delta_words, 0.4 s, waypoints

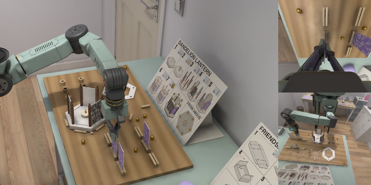R -44 926 1030, 0 100 0, 93 0 36, 1. Base. Camera 1054, 3 58 81, 100 -5 0

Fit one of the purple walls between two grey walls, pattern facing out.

R left 9 up 70 away 9 ccw 4 close 1
